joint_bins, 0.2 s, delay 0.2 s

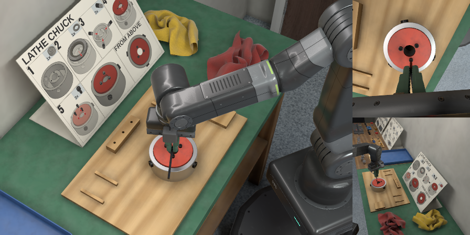R joints 11 18 87 0 75 -71, 465 -141 125, 0 0 -100, -87 49 0, 4. Torso joints 347. Camera 715 489 1147, -23 -55 -80, -92 39 -1

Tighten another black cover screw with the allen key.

128 130 130 128 125 143 0 128
